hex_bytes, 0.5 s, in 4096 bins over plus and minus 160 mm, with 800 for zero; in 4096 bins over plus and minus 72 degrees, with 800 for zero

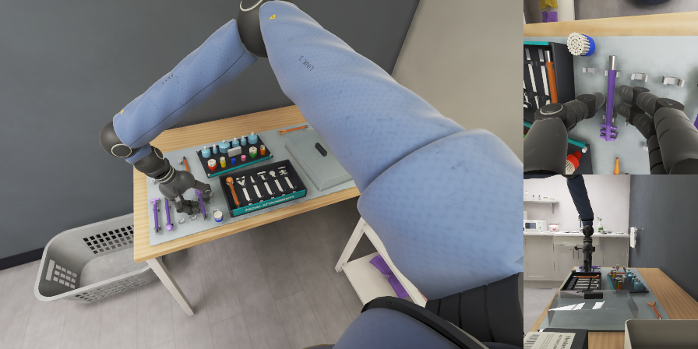R -218 716 533, 35 93 12, -87 38 -31, 18, tips 0 -21 176, 15 19 178, -15 19 178. Camera 753, 0 73 68, 100 0 0

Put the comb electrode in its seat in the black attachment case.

7F5802810800800801E2A800800800800800800800800800
